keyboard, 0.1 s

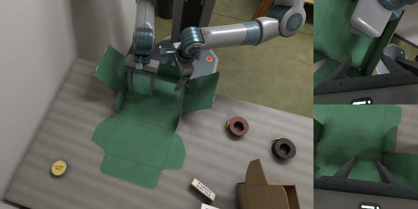R -75 868 425, -10 94 -33, -96 0 29, 84. L 69 834 477, -17 98 4, -30 -9 95, 110. Base. Camera 1686, 0 92 38, 100 0 0

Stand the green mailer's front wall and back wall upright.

L> a1 f6 x1
